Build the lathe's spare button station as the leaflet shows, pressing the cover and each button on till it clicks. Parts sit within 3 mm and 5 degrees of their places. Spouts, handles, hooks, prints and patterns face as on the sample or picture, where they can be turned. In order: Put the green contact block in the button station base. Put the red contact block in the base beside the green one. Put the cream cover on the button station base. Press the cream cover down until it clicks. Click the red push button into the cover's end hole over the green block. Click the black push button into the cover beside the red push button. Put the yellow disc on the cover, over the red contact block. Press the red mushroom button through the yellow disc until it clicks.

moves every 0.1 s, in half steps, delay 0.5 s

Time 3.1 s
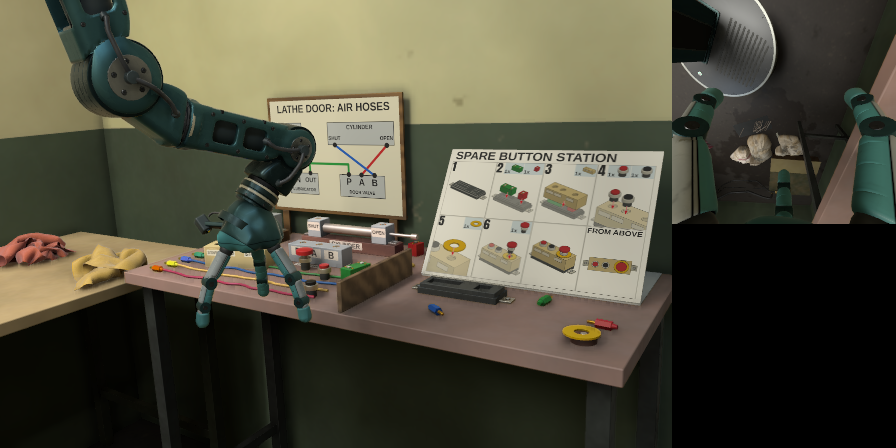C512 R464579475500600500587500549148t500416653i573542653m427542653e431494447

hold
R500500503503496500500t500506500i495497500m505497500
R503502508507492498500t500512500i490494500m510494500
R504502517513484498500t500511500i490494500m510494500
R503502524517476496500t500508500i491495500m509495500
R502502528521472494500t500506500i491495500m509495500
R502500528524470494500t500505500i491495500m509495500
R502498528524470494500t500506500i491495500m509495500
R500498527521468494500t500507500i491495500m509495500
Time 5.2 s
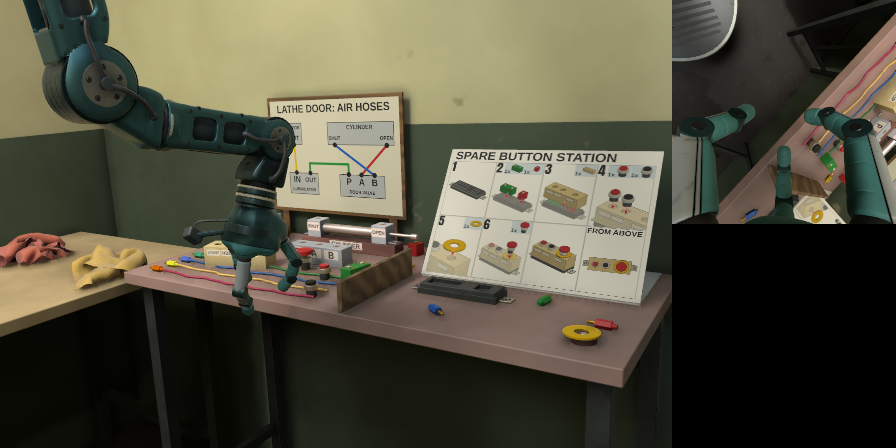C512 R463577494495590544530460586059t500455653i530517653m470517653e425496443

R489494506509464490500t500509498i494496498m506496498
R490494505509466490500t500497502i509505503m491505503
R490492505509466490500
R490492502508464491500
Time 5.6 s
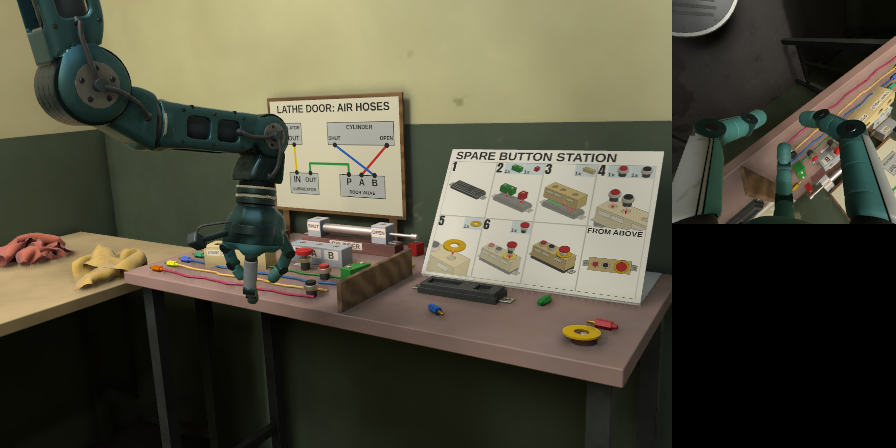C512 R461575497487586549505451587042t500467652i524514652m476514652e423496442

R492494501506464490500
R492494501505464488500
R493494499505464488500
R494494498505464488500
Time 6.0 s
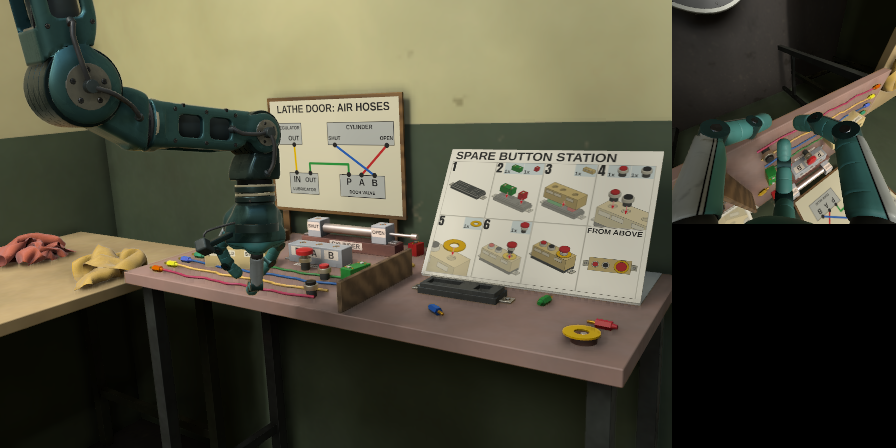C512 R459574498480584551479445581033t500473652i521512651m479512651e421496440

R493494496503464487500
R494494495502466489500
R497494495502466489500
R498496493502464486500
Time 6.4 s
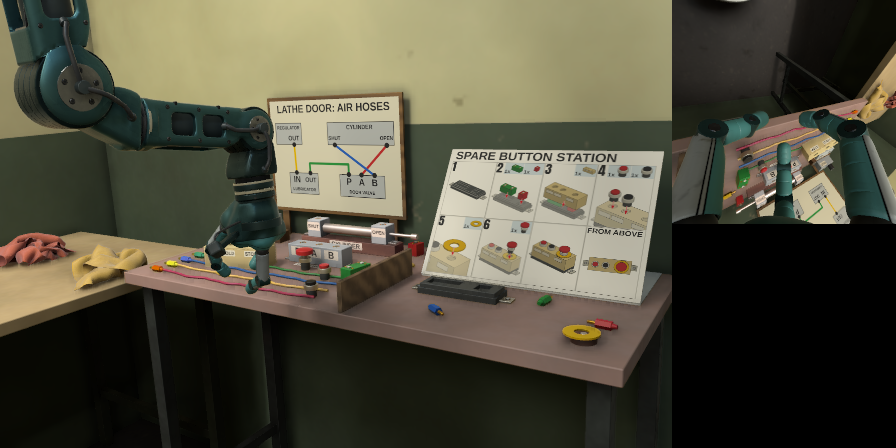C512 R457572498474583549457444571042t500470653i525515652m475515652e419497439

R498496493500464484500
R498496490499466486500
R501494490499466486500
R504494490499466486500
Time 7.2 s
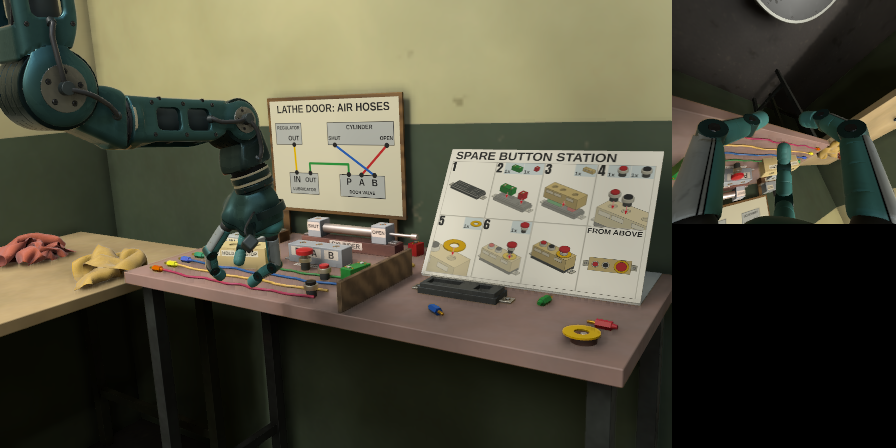C512 R455570496467588535418455535042t500470653i525515652m475515652e415497435

R509492490496466483500
R512494489495468482500
R513492488495468482500
R515490489495468482500
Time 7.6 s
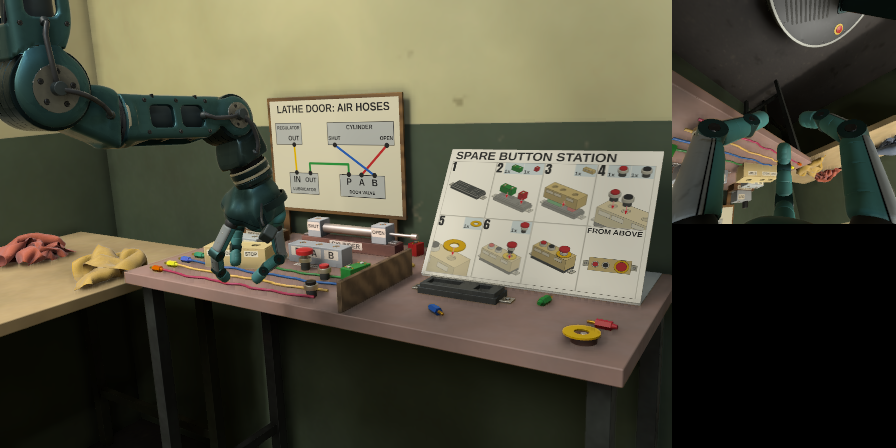C512 R456569493470592524406467510042t500470653i525515652m475515652e413497433

R516490491493468481500
R518490492492468479500
R518488492493470481500
R518486492493472481500
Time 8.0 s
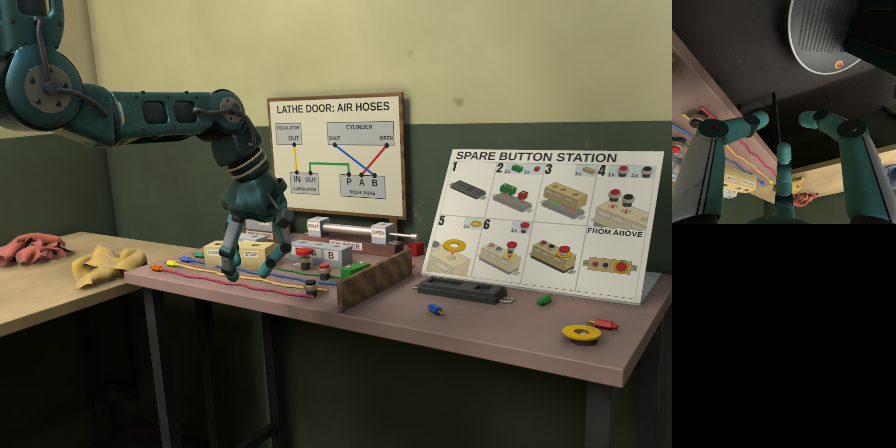C512 R458568491476596515403478490042t500470653i525515652m475515652e412497431

R515488495493478483500
R511492496496484489500
R507496498500492494500
R501498499499498499500
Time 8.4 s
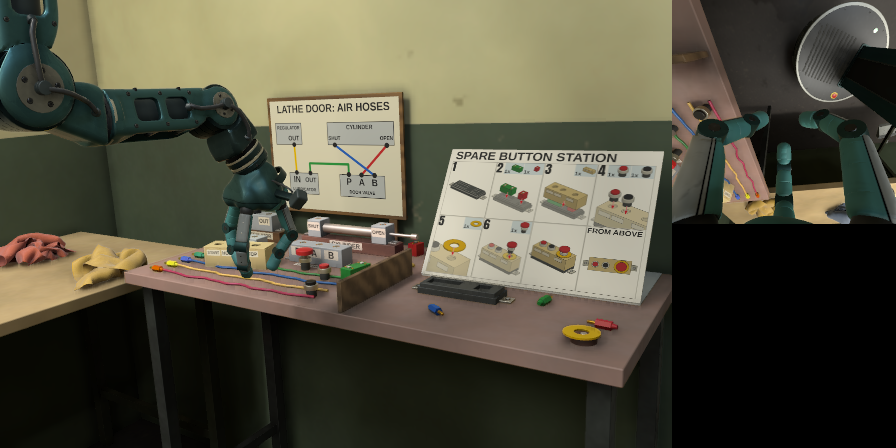C512 R463565488490599505407492465042t500470653i525515652m475515652e410496429

R500500500
R500500500500500500500
R500500500
hold
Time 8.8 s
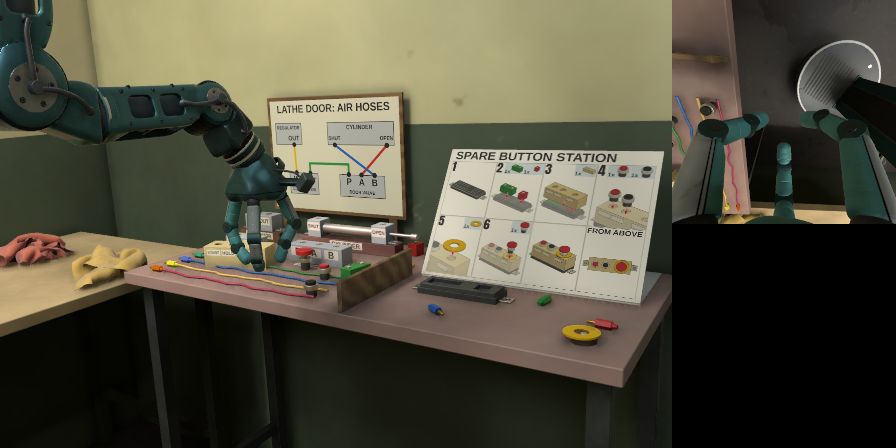C512 R466563487499600500412499452042t500470653i525515652m475515652e409496428

B503500502
B512500506
B524500512
B536501518
B546501524
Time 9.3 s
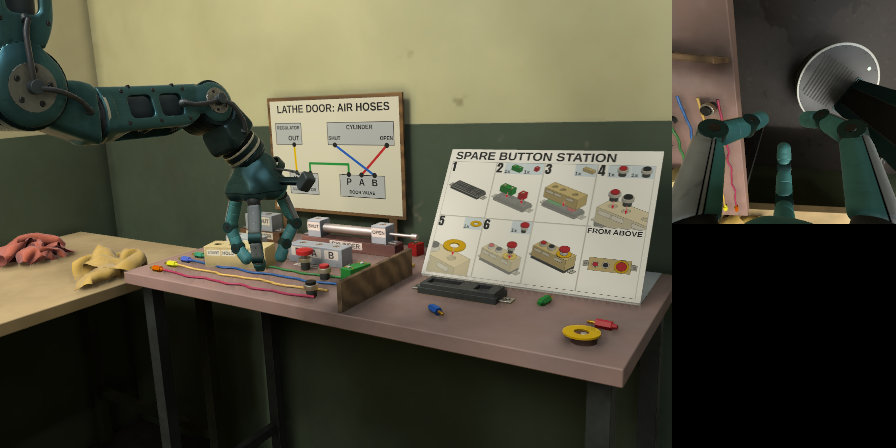C512 R466563487500600500413500451042t500470653i525515652m475515652e409496428

R506504505 B554501527
B561502529
B565502533
B567502533
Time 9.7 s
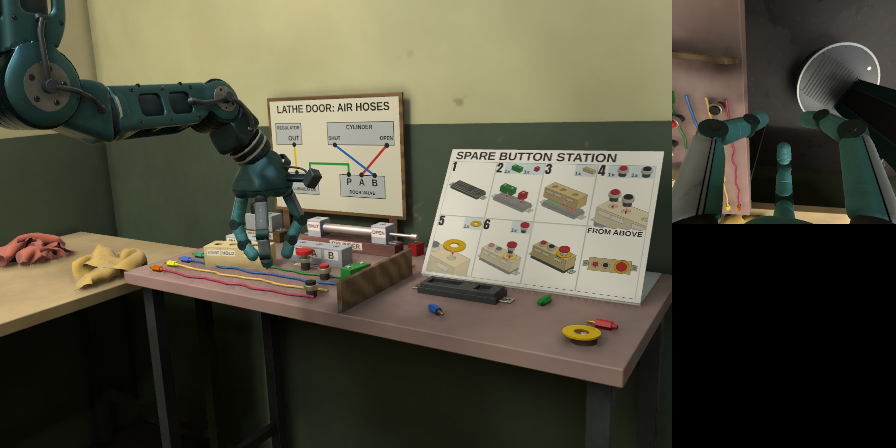C512 R470563491500600500414500450042t500470653i525515652m475515652e413496430

B565502532
B563502531
B558502528
B550501524
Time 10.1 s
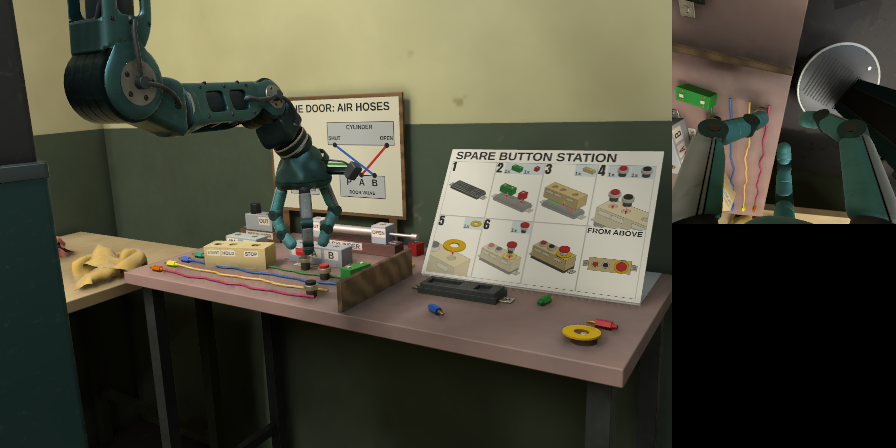C512 R485563510500600500418500442042t500470653i525515652m475515652e432496443

B541501519
B530501515
B519500510
hold
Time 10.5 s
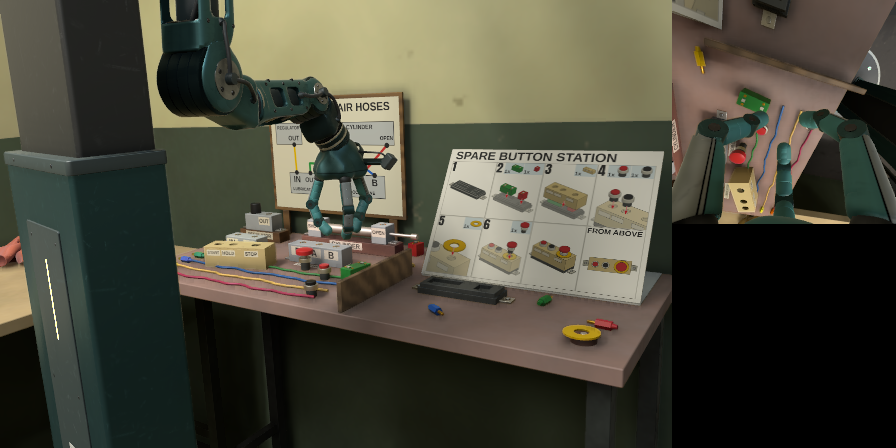C512 R500563533500600500424500435042t500470653i525515652m475515652e454496461

hold
hold
hold
hold
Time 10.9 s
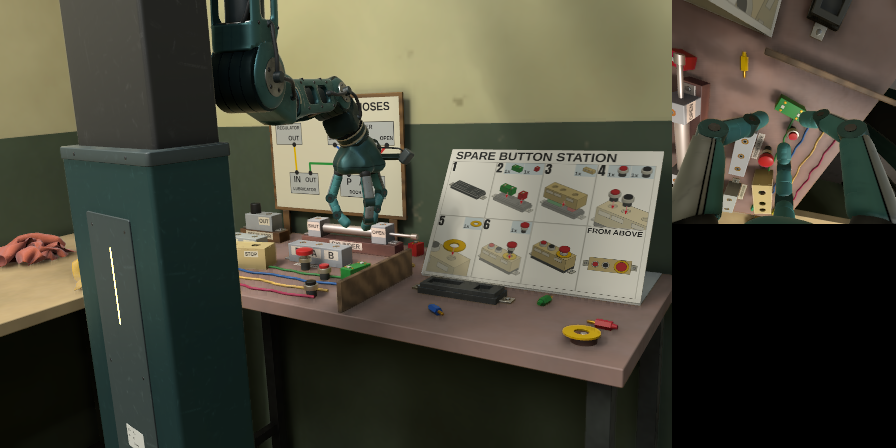C512 R508563547500600500428499431042t500470653i525515652m475515652e467496474

R504502502
hold
hold
hold
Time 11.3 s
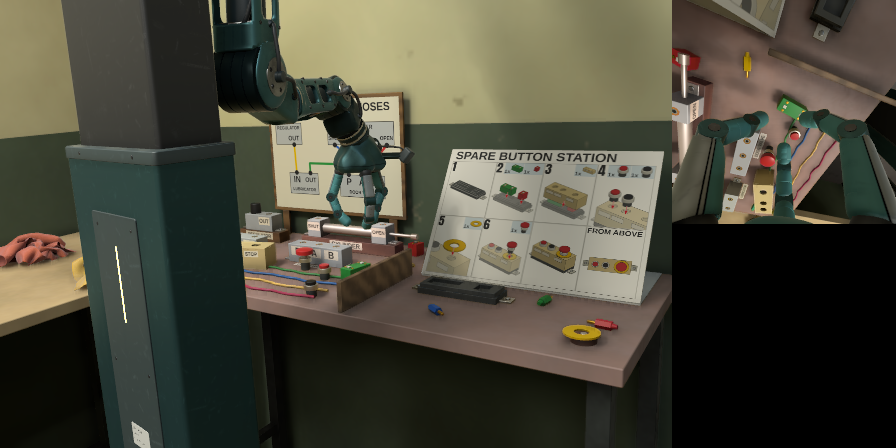C512 R508563547500600500428500431042t500470653i525515652m475515652e468496475

R499500498
R500512500e500512500
R501530502e500528500
R501542502e500540500
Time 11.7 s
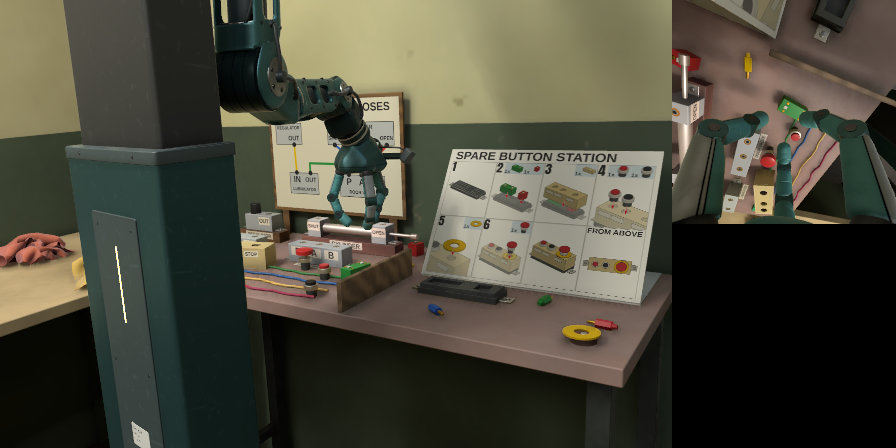C512 R508563547500600500428500431042t500470653i525515652m475515652e468496475

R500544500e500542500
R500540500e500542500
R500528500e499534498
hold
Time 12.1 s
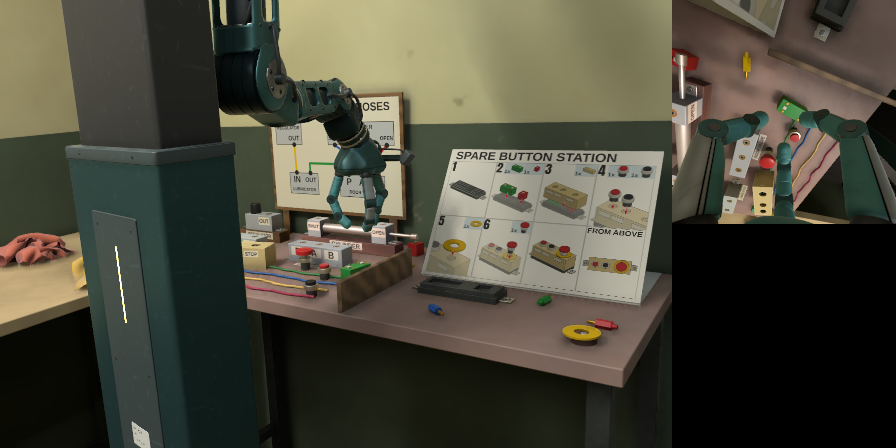C512 R508565547500600500428500431042t500470653i525515652m475515652e468497475

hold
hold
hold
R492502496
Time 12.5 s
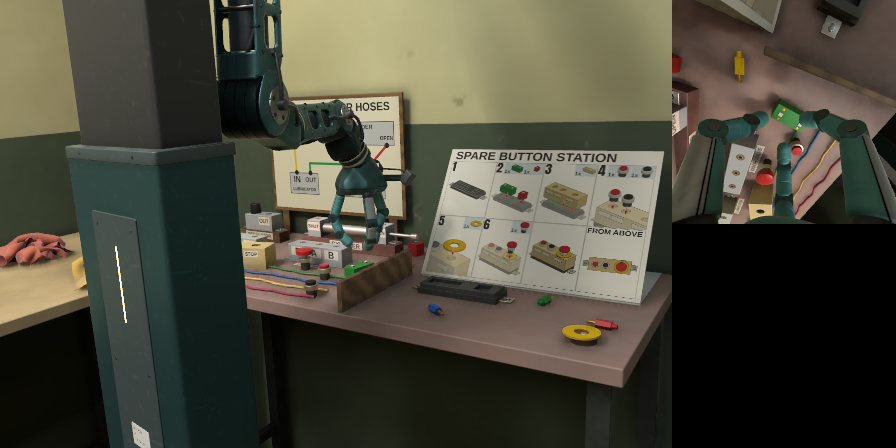C512 R508574547500600500428500431042t500470653i525515652m475515652e468506476

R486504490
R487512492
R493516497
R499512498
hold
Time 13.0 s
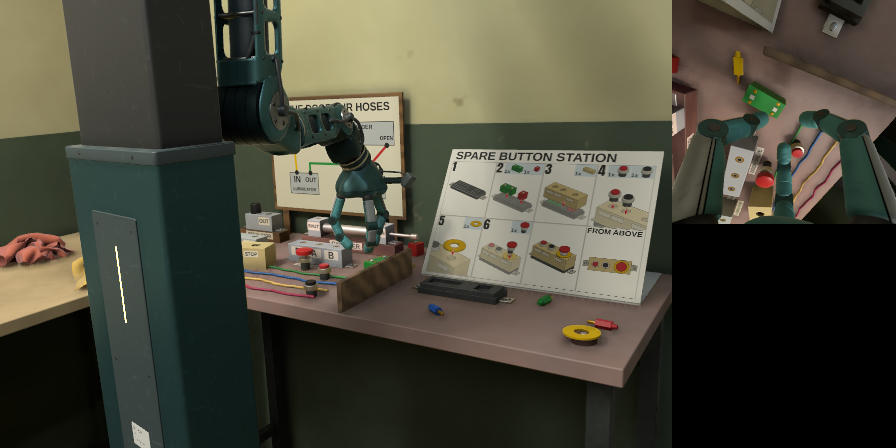C512 R508575547500600500428500430042t500470653i525515652m475515652e468508475

hold
hold
hold
hold
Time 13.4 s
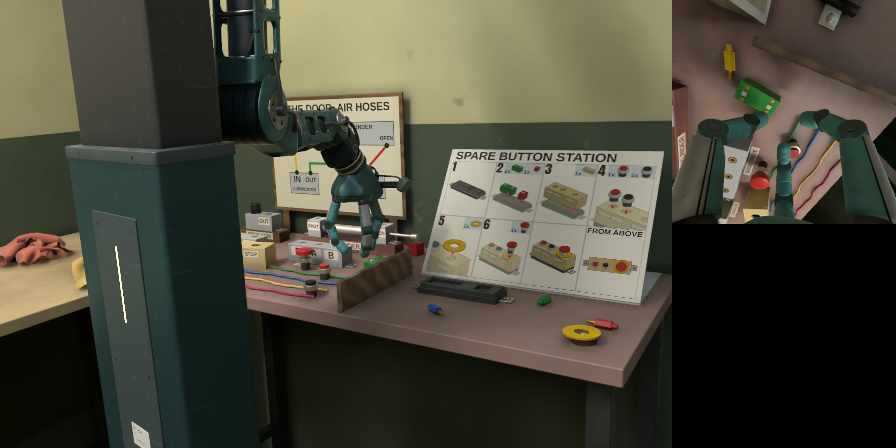C512 R506576546500600500428500430042t500470653i525515652m475515652e468507474

hold
R505494504500504500500
R512488507500510500500
R517488508500520500500
R518494510500528500500t500497500i503502500m497502500
R518498510499532498500t500494500i506503500m494503500
R518498510499532498500
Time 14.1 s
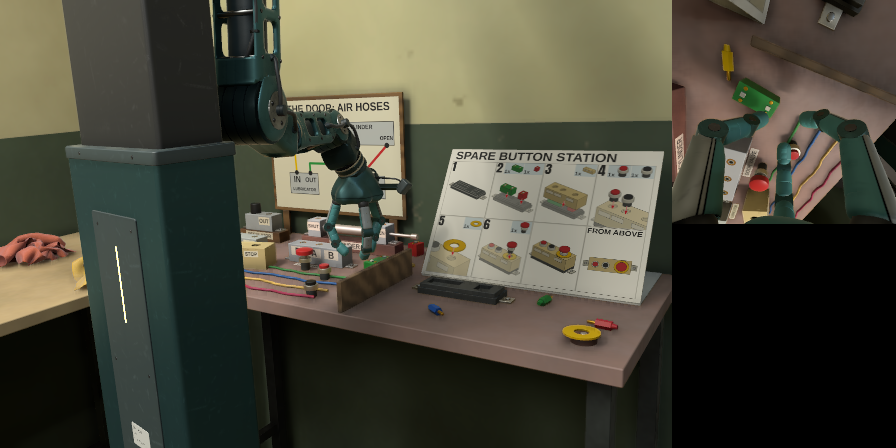C512 R506577546500600500428500431042t500470653i525515652m475515652e468507474

R517500508500532500500
R518500510500532500500
R518502510500532500500
R517502511500530500500
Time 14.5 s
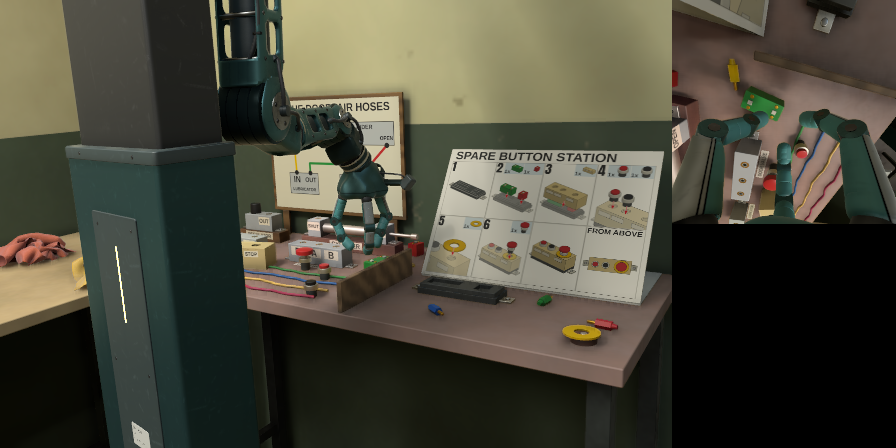C512 R509575547500600500421500438043t500470653i526515652m474515652e469508477

R514508507500522500500
R512512507500512500500
R506510501500506500500
hold
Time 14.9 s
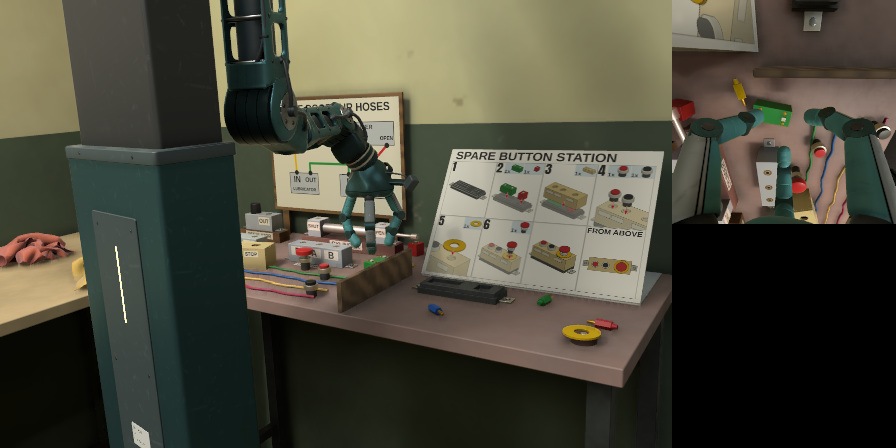C512 R513575549500600500408500462055t500464653i531518652m469518652e471508482

hold
hold
hold
hold
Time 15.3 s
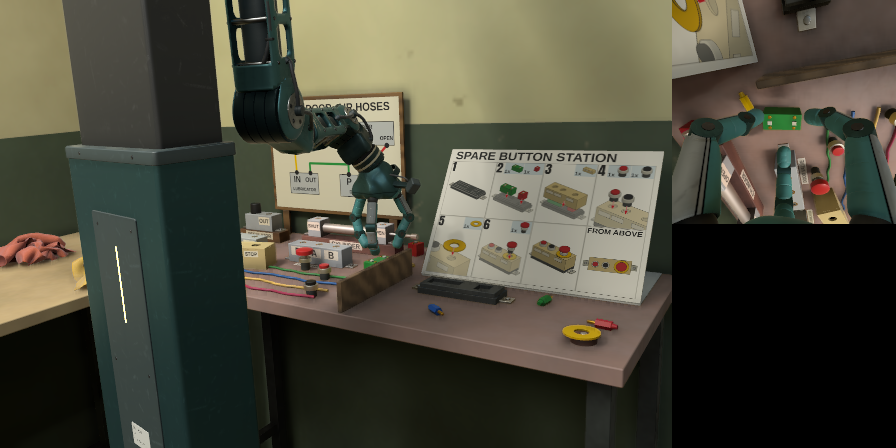C512 R516577551500600500403500477055t500464653i531518652m469518652e473508487

R501516502497500499500
R503532501t500503500i498499500m502499500
R503538501t500505500i493496500m507496500
R500532500t500505500i492495500m508495500
R500518500t500505500i496498500m504498500
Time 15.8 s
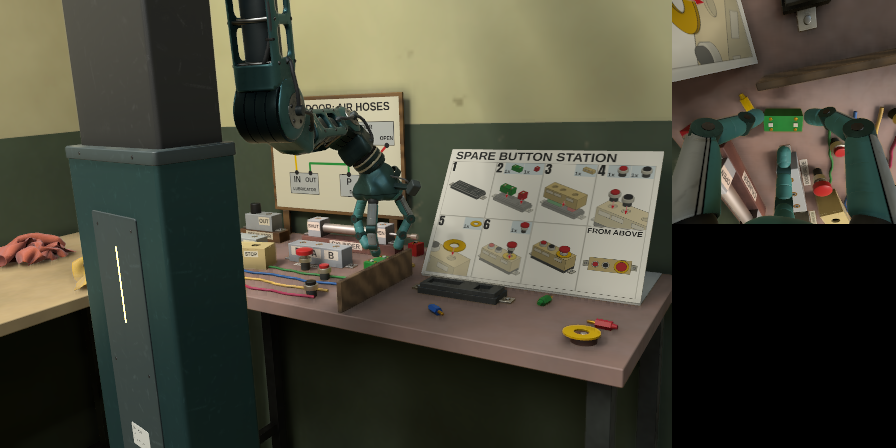C512 R516577551500600500402500478055t500464653i531518652m469518652e473508487

Rt500505500i497498500m504498500
Rt500502499i498499499m502499499
R500500500t500506498i492495497m508495497
Rt500510496i486492494m514492494
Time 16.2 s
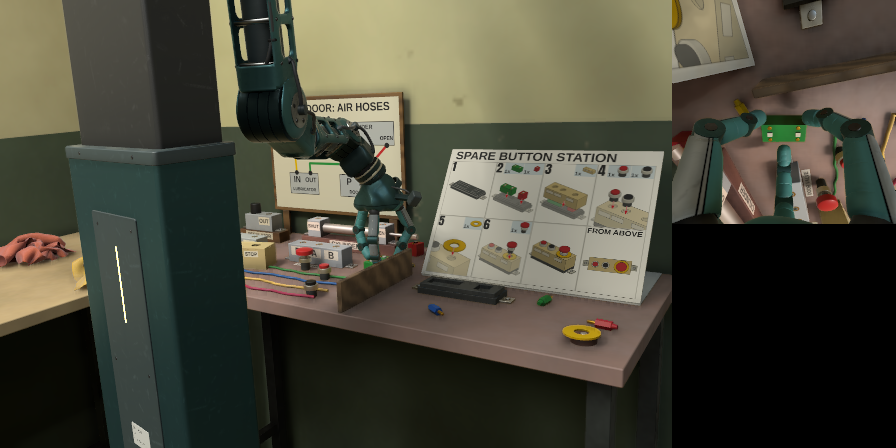C512 R517583551500600499402500478047t500468653i527516652m473516652e474508489

Rt500511495i485492493m515491493
Rt500509496
Rt500509497i486492494m517490493
R500496500
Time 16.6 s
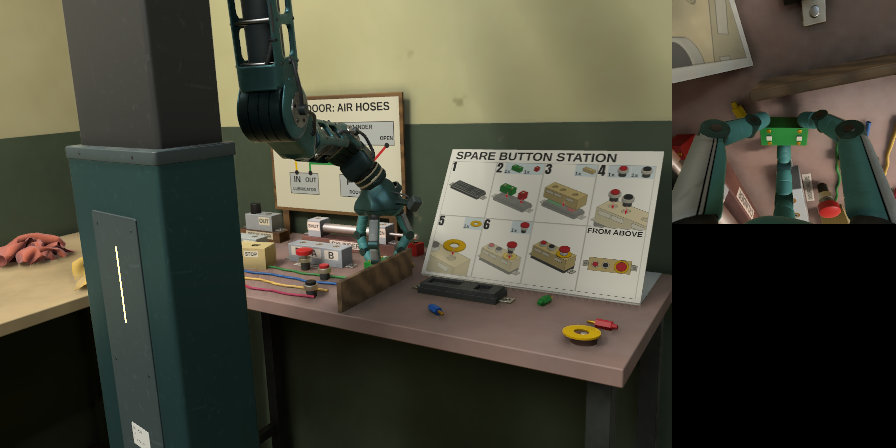C512 R517585551500600499402500478039t500472652i524514652m476514652e474508489

R500484500
R501468497
R504448492500502500500t500506498i489494495m516491493
R511438483500506500500t500505498i490495496m515492494
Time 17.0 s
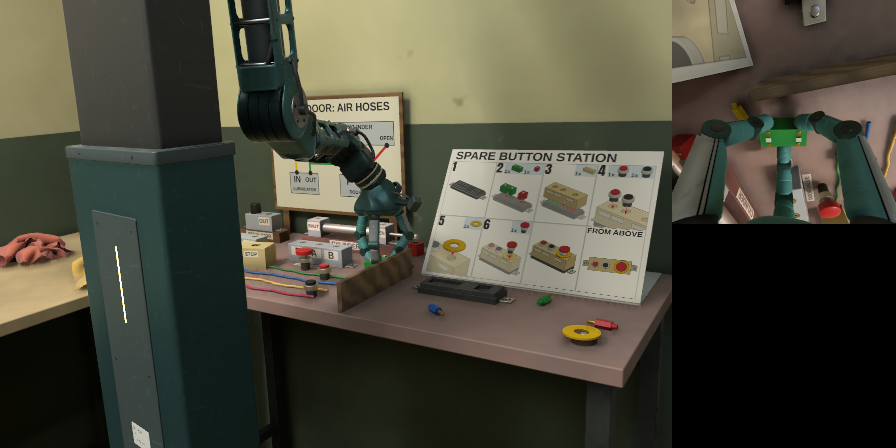C512 R517585551500600499402500478032t500477650i520512650m477513652e474508489

R517446475500518500500t500504499i491496497m513493495
R520462472500528500500t500503499i492496497
R522476471500534500500i492497497m512493495
R522484471498536501500t500502499i493497497m511494496
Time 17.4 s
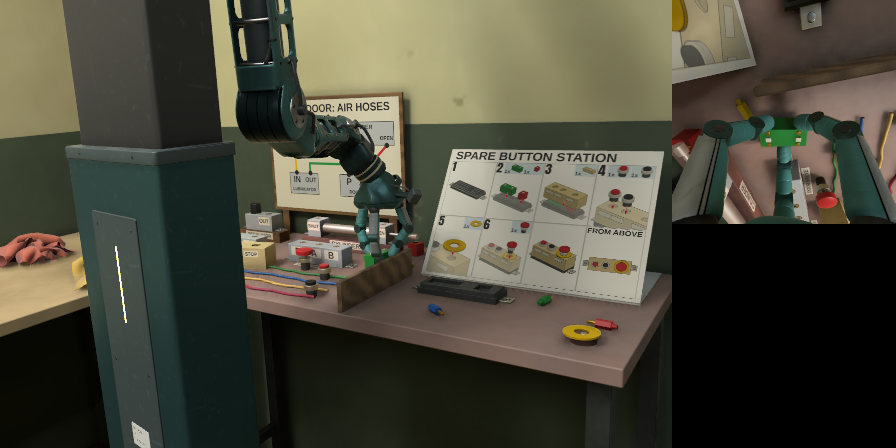C512 R517580551500600499402500479031t500478650i520511651m476514652e474508488

R521490470498536501500i493498497m510495496
R521492470500536500500t500501500i494498498
R522494468499536498500i494498498m510495496
R524494467499536498500t500502499i493498498m511494496
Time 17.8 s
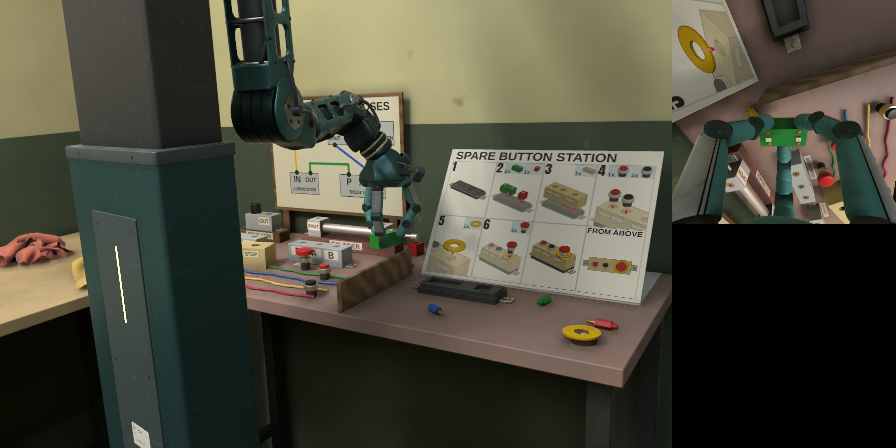C512 R520570546500600500400500490032t500477651i520512651m476514652e473508486

R522498468500536500500i493498498m510495496
R522498468500536500500i494499498m510495496
R522500468499536498500i494499498
R522502468499536498500i493498497m511495496
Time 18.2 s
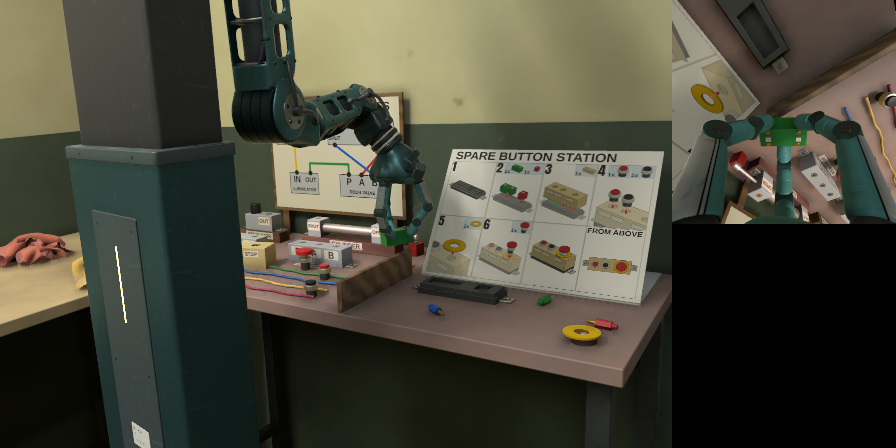C512 R525568539500600500402500520033t500476651i520512651m476514652e473508486

R522504468500536500500i492498497m512494495
R524504467500536500500i492498497m512494495
R522506468498536501500t500503499i492498497m512494495
R521508470498536501500i492498497m512494495
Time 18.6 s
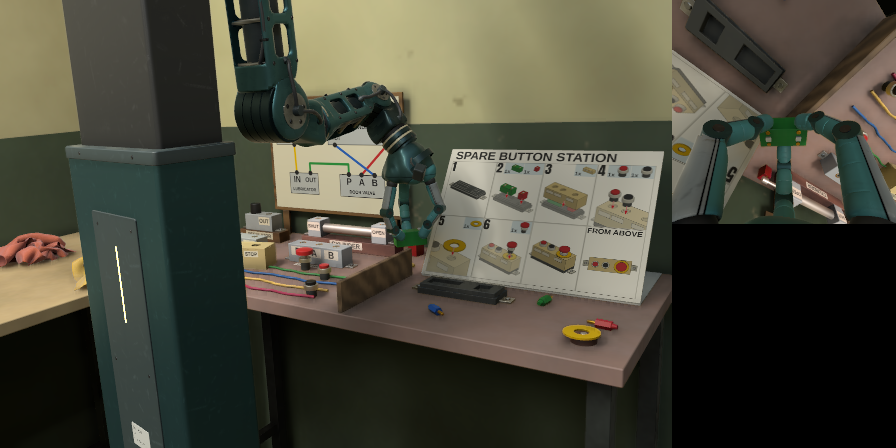C512 R529567533500600500410500543033t500476651i520512651m476514652e474508487

R521512470499536498500i491498497m512494495
R521516470499534498500i491498497m512494495
R518524473500534500500i491498497m512494495
R516532477500532500500i492498497m512494495
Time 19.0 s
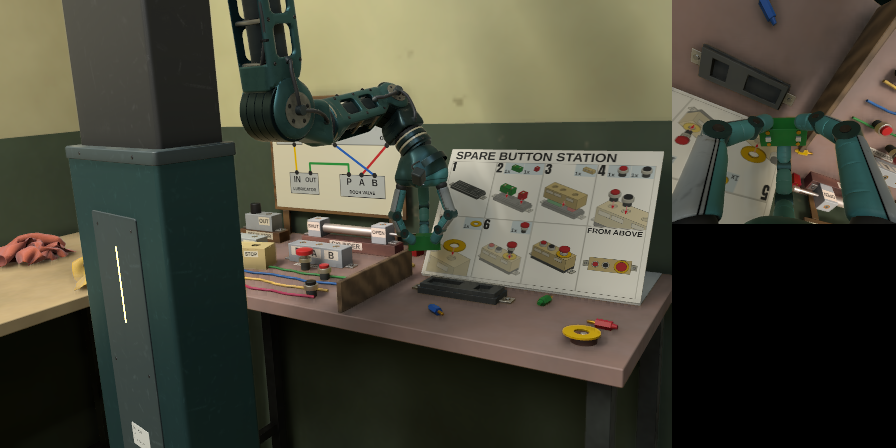C512 R535568525500600500427500568033t500476651i520512651m476514652e476508489

R512536485500522500500i492499497m512494495
R504534492500510500500t500502499i492499497m512494495
R501520497499504498500i492499497m512494495
R500506500i491499497m512494495
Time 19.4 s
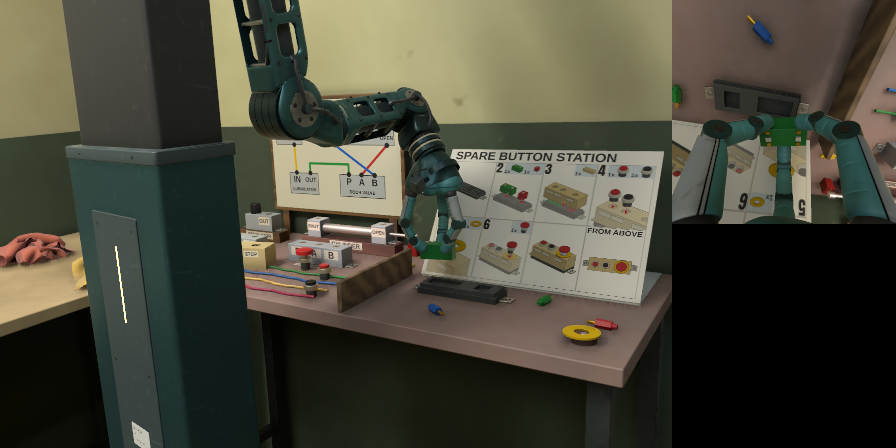C512 R539571519500600500447500585033t500477651i520512651m476514652e479508491

Rt500503499i490498496m513493494
Rt500504499i490498496m514493494
Ri489498496m514493494
Ri489498496m514493494
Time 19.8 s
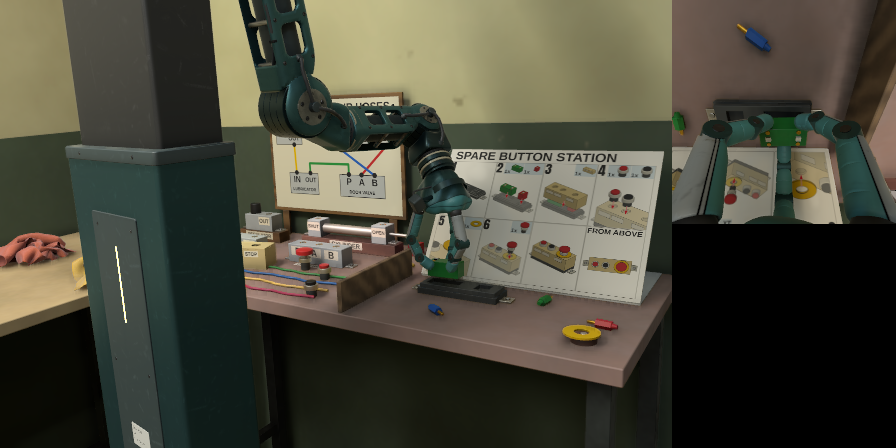C512 R541578516500600500459500591033t500476651i520512651m476514652e482507493

Ri490498497m513493495
Rt500503499i491499497m513494495
Rt500502499i491499497m512494495
R497504499504502499500t500501500i492499498m511495496
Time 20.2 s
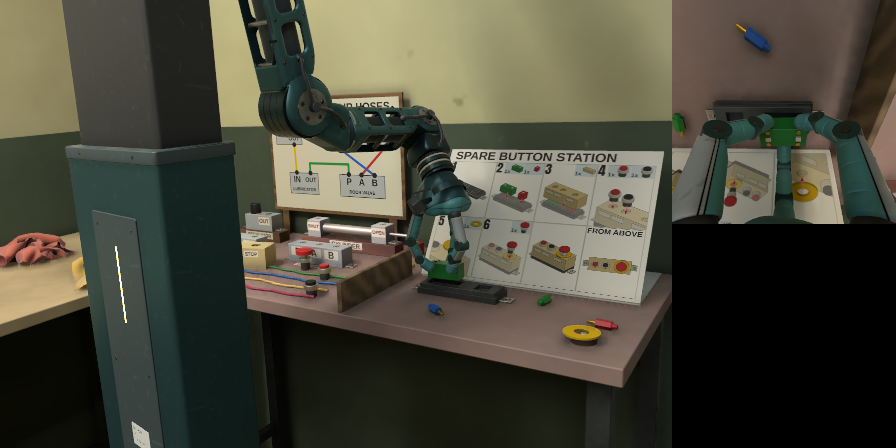C512 R541578516501600499459501591032t500477651i520512651m476514652e483507493

R495508496508502497500i492500498m511495496
R497510495508502497500i492500498m511495496
R498512497t500501499i493500497m510495496
R500514500i494500498m510496497
R501514502t499500500i494501498m509496497
Rt500502500i492499498m513494495
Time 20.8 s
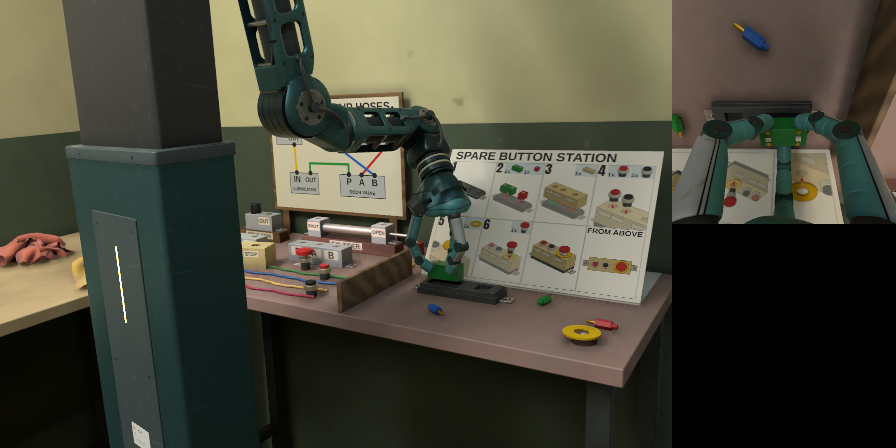C512 R541579516501600500460500591033t500476651i520512651m476514652e482507492

Rt500503499i490498496m515493493
Ri490499497m514493494
Rt500502499i491499497m512494495
Ri492500498m511495496
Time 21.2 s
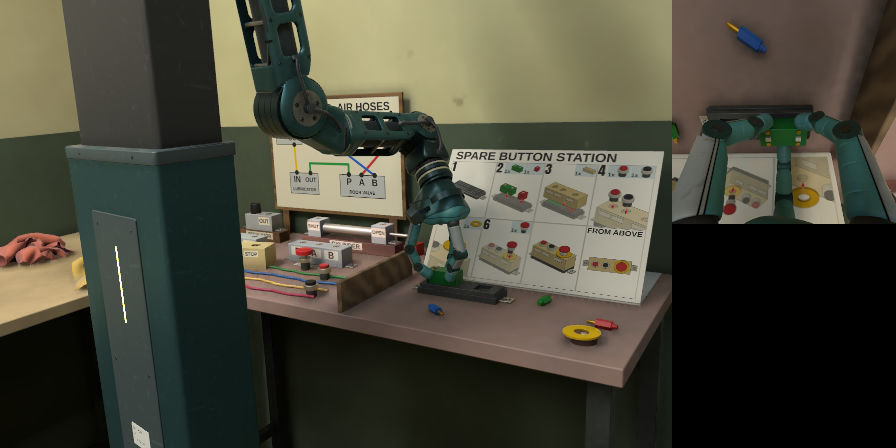C512 R540582515502600504460497592033t500476651i520512651m476514652e481508491

Ri492500498m511495496
Rt500501500i494500498m509496497
Ri498500499m503499499
Rt500499500i501500500m499500500
hold
Rt500498500i502501500m499501500
Rt500497500i502501500m498501500
Rt500493500i506504500m496502499
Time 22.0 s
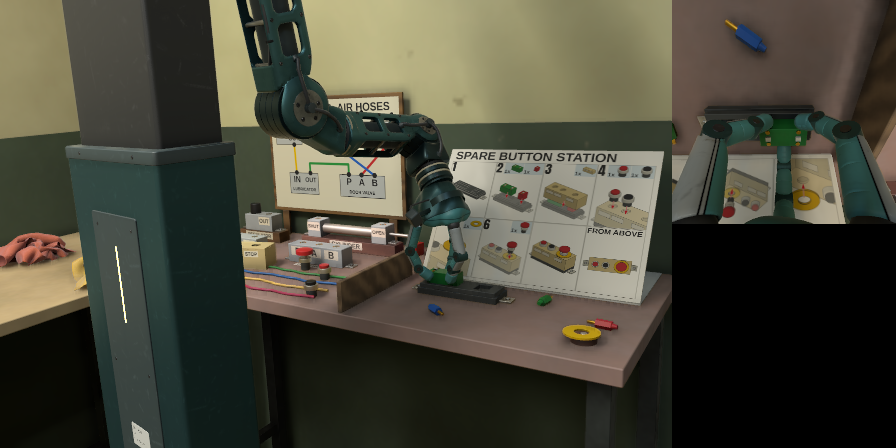C512 R540582515502600504460497592033t500476651i520512651m476514652e481507491

Rt500492501i508505501m496502500
Rt500495501i508505501m498501500
R498498501i503502501
R498484501
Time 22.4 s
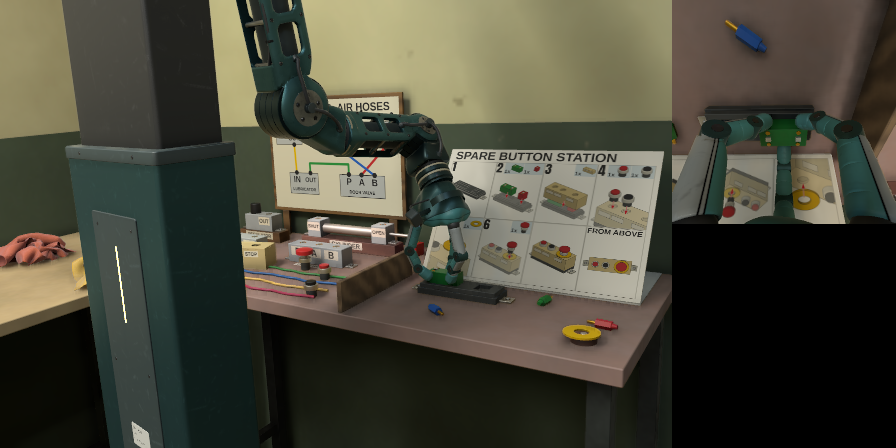C512 R540582515502600504460497592036t500475651i521512651m474515653e481507491

R498464501t500499500
R498440508
R499420520500498500500t500502500i498499500m502499500
R497416543499490498500t500504500i496498500m504498500
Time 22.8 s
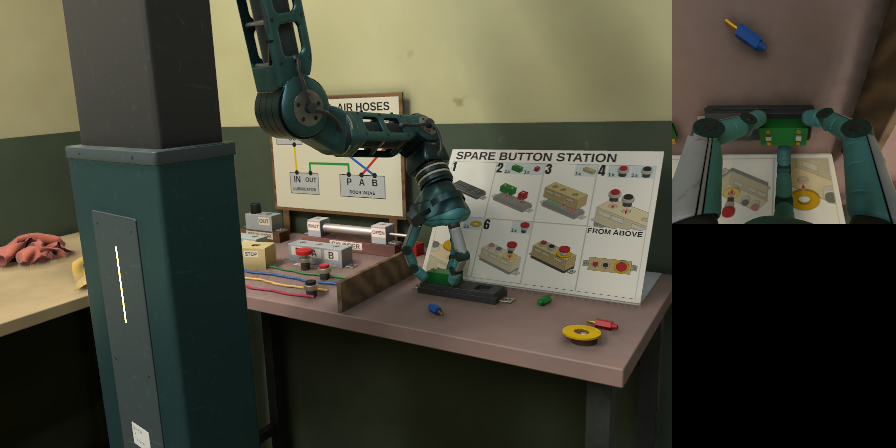C512 R541582516502600504460497592050t500467652i530517652m471517652e481507491

R494426564498480497500t500504500i496498500m504498500
R492444579498470494500t500501500i499499500m501499500
R491462588498466494500t500507498i491495497m509495497
R491478592501464494500t500501500i498499500m501499500
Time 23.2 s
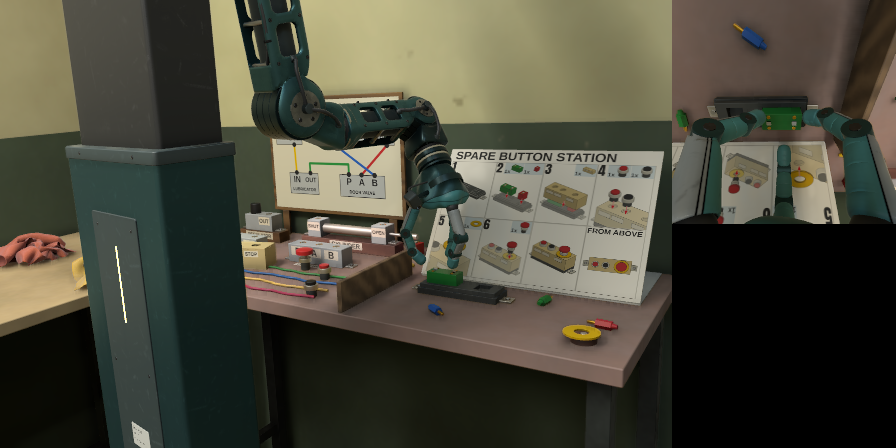C512 R540573517502600504460497592051t500466652i529517652m471517652e480508491

R490488593501464494500t500504499i494497498m505497498
R490496593502464492500t500498501i502501501m497502501
R491498595502462492500
R491500595503462493500
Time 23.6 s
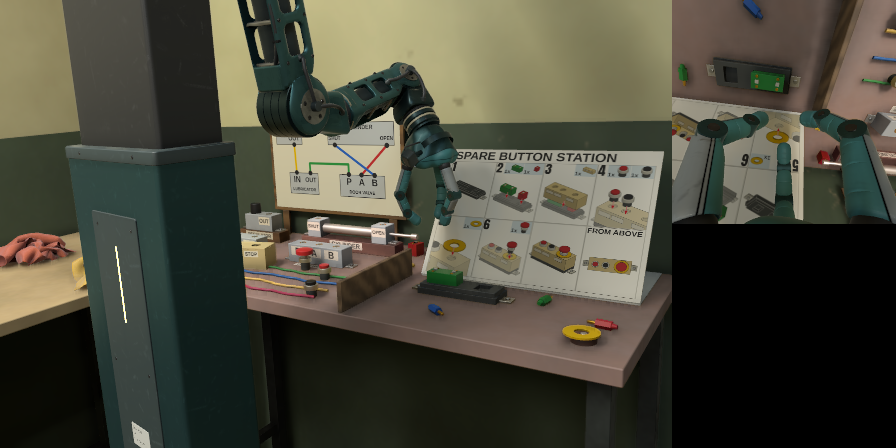C512 R539559528505600503448500586043t500470652i526515652m474515652e482507494

R490504593506464494500i502501501
R491520588506464494500m500500501
R493538577504464492500
R495560554506468494500
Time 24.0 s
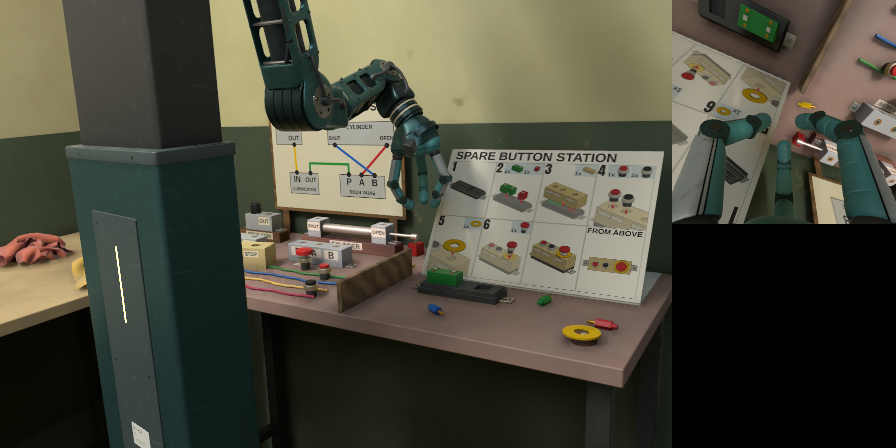C512 R537556551509599505425504566035t500473652i522513651m478513651e484506503

R497576531504472495500
R499568513503482498500
R499548503
R501524497
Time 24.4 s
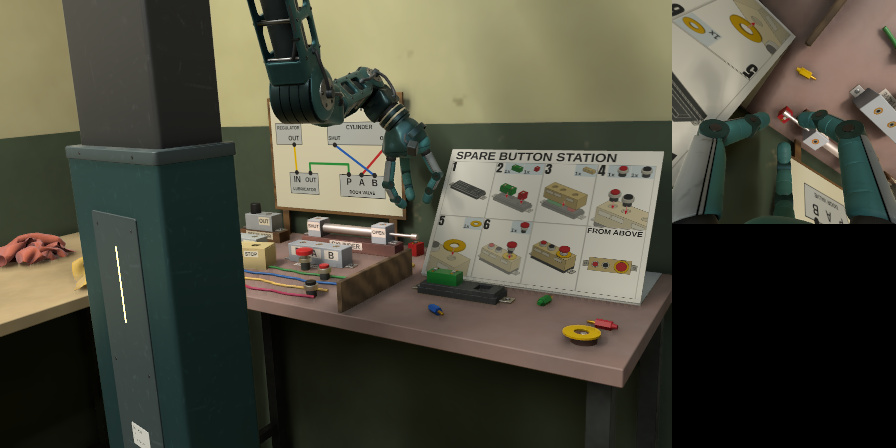C512 R535559570512599510410506544039t500472652i524514652m476514652e485503511

R501508497
hold
hold
hold
